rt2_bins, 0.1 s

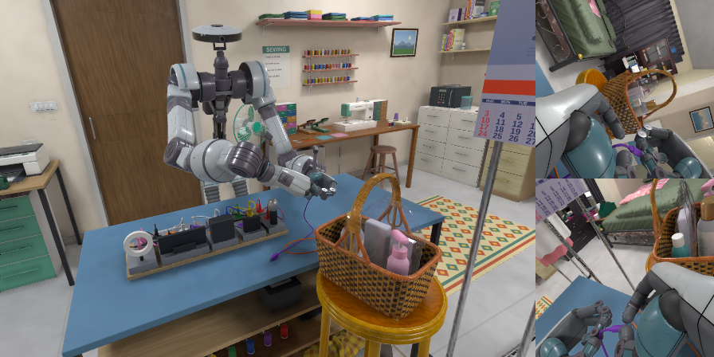R 875 -8 189, -46 66 -60, 88 41 -22, 0, tips 24 43 134, 27 69 135, 9 55 79. L 851 28 177, 43 -90 12, -89 -40 22, 9, tips 24 -37 133, 26 -79 135, 9 -54 93. Base. Camera 1637 -511 576, -84 40 -35, 45 89 -4

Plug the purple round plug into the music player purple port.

0 128 128 128 128 128 128 255 128 128 128 128 128 128 128 128 128 129 125 129 128 128 128 234 128 128 128 128 128 128 128 128 128 128 128 128
